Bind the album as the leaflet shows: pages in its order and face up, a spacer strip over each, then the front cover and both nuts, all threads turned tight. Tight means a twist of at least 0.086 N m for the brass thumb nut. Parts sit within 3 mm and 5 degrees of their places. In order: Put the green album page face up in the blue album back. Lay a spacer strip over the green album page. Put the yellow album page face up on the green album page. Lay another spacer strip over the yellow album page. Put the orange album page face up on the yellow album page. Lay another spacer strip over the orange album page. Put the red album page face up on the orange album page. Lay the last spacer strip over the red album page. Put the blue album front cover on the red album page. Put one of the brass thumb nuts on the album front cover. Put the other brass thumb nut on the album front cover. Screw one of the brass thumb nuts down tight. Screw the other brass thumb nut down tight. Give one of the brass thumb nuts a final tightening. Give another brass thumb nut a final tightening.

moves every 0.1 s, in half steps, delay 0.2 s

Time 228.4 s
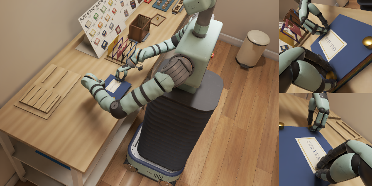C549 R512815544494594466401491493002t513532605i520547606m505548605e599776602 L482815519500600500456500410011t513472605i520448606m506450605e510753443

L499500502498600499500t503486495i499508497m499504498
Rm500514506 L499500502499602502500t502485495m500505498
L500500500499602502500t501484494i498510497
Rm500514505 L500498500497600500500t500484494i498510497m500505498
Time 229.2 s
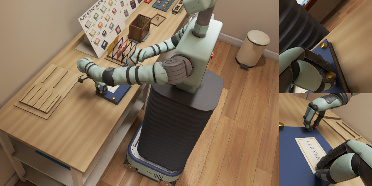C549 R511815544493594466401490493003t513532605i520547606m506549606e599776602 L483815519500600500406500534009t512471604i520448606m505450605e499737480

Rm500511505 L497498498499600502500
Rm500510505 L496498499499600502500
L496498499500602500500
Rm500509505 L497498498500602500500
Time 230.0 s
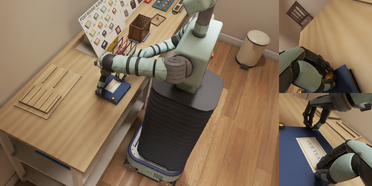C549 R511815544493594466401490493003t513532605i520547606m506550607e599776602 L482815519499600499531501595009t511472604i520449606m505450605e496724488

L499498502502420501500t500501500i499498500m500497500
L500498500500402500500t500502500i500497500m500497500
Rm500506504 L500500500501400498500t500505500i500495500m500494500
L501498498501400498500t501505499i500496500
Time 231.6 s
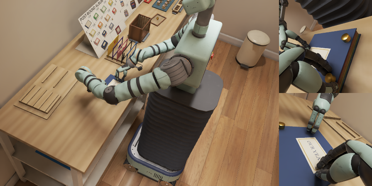C549 R511815544493594466401490492002t513532605i520547606m505547605e598776602 L482815519501600498425499434021t513478604i520445605m505444605e505749450

L500498503503470502500t500497500i500505500m500505500e524520478
Lt500497500i500504500m500500499
Lt501500500i500501500m500501500
R506520502m500506504 L502498501500500500500t501493498i499503498m500503498
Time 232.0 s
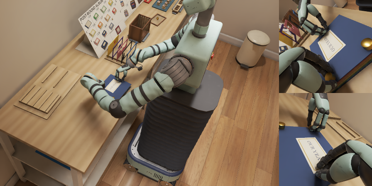C549 R511815544493594466401490492002t513532605i520547606m505546605e598776602 L482815519500600500457500410013t513474604i520449606m505448606e510753443

Lt501487496i499506498m500507498
Lt501489497i499505498m500505498
Li499506498m499505498
Lt501490497
Rt500499500 Lt501489496
Rm500507505 L503496502m500505498
Lt501488496
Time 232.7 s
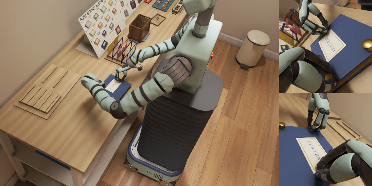C549 R511816544493594466401490492002t513532605i520547606m505546605e598776602 L482815519500600500458500409010t513473604i520451605m505449605e511754442

hold
Lt502486496i499506498m500506498
Lt502485495i499507498
L502496501500524500500
Rm500508506 L502496501500566500500m500506497
L502496504500592500500
L502496504500598500500
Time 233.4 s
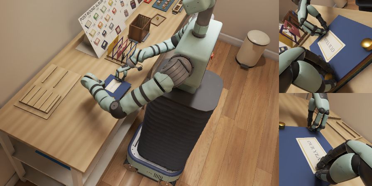C549 R511816544493594466401490493002t513532605i520547606m505546605e598776602 L482815519500600500451500413009t513473604i520452605m505450605e509753444

R506520502m500509505 L502496504497600500500
L503496502497602500500
Rm501510505 L503496502497602500500
L502496504499602502500
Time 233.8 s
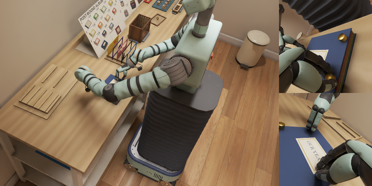C549 R511815544493594466401490493002t513532605i520547606m505545605e598776602 L482815519500600501403500477009t514473604i520452605m505451604e499741468

Rm501511506 L502496504500602500500
L502496501497602500500t498484494m500504498
Rm500511506 L502496501497602500500
L503496502499602502500
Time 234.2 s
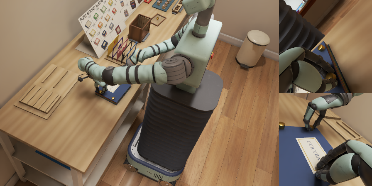C549 R511816544493594466401490493002t513532605i520547606m506546605e598776602 L482815519500600501410500543010t515473604i520452605m505451604e499736481

R504518501 L503496502499600502500e495474514
Rm500512506 L502496501500602500500
L502496501500602500500
L503496502500600500500
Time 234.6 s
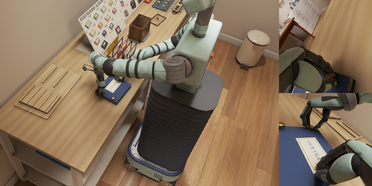C549 R511815544494594466401491493002t513532605i520547606m505546605e598776602 L482815519500600500465500594010t514473604i520451605m506450605e498730488

L503496502500582500500t499493498i499504499m500503499
L504496501500546500500t501500500i500501500m500501500
Rm500513506 L502496501500496500500t500501500i500499500m500499500
L502498501500442500500t500502500i500499500
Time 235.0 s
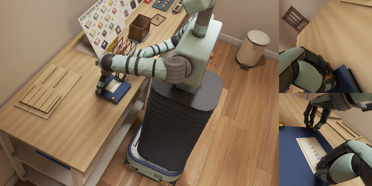C549 R511815544494594466401491492002t513532605i520547606m505546605e598776602 L482815519500600499536501593010t513472604i521451606m506449605e496723488

L502498501503410500500t500502499i500498499m500498499
L500498500503400500500t500503500i499498500m500498500e511540496
L501498498500400500500t500503500i499497499m500496499
L501500498500400500500i499497499
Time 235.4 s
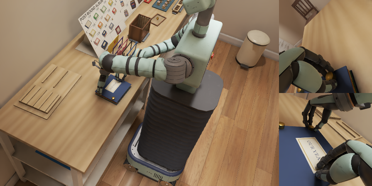C549 R511815544494594466401491493002t513532605i520547606m505547605e598776602 L482815519500600500503500600014t514474604i521448606m506447605e497726488

Rm501513506 L500500500500400500500t500501500m500499500
L500500500500400500500i500497500
L500500497500402500500m500500501
L500498497503402500500t499501500
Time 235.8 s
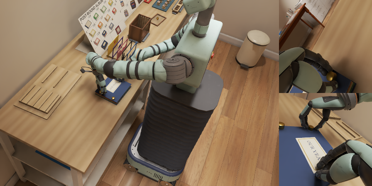C549 R511815544493594466401490493002t513532605i520547606m505547605e598776602 L483815520500600500431500573020t514477604i520445605m506443604e499734486

L498498499502402501500
L498500499500400500500t499501501e509536409
L500500497502400501500
R504518501 L500498497502400501500
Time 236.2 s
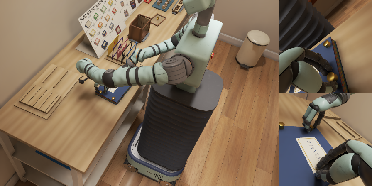C549 R511815544494594466401491493003t513532605i520547606m506547605e598776602 L483815520500600499400500505022t513477604i520443605m506444605e499739474

L498498499502400501500t500495500i500504500m500505500
Rm500512505 L500498500503400502500t500494500
L500496500503420502500i500505500m500505500e548540428
L500496500504454501500t501500500i500505500m500505500
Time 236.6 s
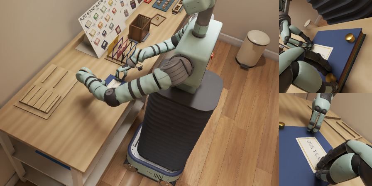C549 R511815544493594466401490493003t513532605i520547606m506547606e599776602 L483815519501600498425499434021t513478605i520443605m506444605e504748452

L500498503502482501500i500505500m500505500
Rm500511505 L500498503502496501500i500505500m500501499
L500500503i500505500
Rm500510505 Lt500497499i500501500m499502499
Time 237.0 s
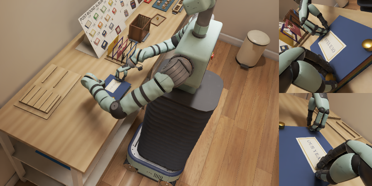C549 R511815544493594466401490493003t513532605i520547606m505548605e598776602 L483815519501600500458500409014t513476605i520449605m506449606e510753442

Lt500491498i499502499m499505499
Lt501488497i499503498m499507498
Lt501490497m500505498
Rm500509505 Lt501489497i499504498m500505498
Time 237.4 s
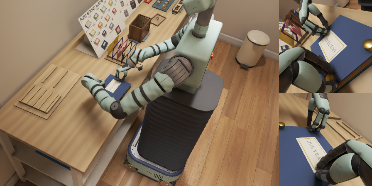C549 R511815544493594466401490493003t513532605i520547606m505548605e598776602 L483815519500600501458501409012t513476605i521451606m505450605e510754442

L497498500t500488496i499505498m500506497
Lt500488497
hold
L500498500t500487496i498506498m499507497
Rm500509505 L500498500500506500500t500485495i498507498m499509497
L499500502499542502500t500487496i498506498m500508497
Rm500508505 L499500502499582502500t500489497i499505498m500507497
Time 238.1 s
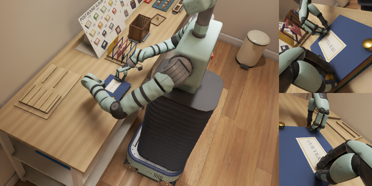C549 R511815544493594466401490493003t513532605i520547606m505548605e598776602 L483815519500600501457501410010t513474604i520451605m505451605e511754442

L499498502498598499500t499488496i499506498m500507497
L499498502498600499500t499486495m499508496
L499498502498602499500t499484495i499507498
R504518501 L499498502498602499500
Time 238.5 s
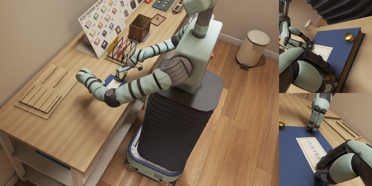C549 R511815544493594466401490493003t513532605i520547606m505547605e598776602 L483815519500600501409500458010t514474604i520452605m505451605e501745459

L499498504499602502500
L500498503499602502500m500509496
L500498503497602500500
L500498503497602500500
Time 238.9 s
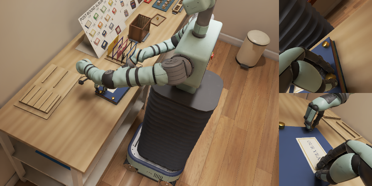C549 R511815544494594467401491492002t513532605i520547606m505546605e598776602 L482815519500600501406500534009t514473604i520452605m505451605e498737479

L500498503499604502500
L502498504500602500500
L502498501498602499500t497485495e496474512
L502498501499602502500
